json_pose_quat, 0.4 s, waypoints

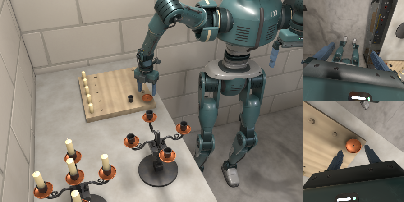R 115 -490 951, 0 0 -100, 55 83 0, 66. L 417 -3 1257, 0 0 -100, 0 -100 0, 110. Base. Camera 1214 -563 1780, -77 7 -63, 10 99 -2
{"right": {"position": [0.115, -0.490, 0.951], "rotation": [0.002, -0.289, -0.957, -0.001], "gripper": 0.066}, "left": {"position": [0.417, -0.003, 1.257], "rotation": [0.001, 1.000, 0.001, 0.000], "gripper": 0.110}, "base": [0.000, 0.000, 0.000]}

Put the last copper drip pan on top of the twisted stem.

{"right": {"position": [0.116, -0.490, 0.914], "rotation": [-0.002, -0.292, -0.956, 0.002]}, "left": {"position": [0.417, -0.004, 1.257]}}
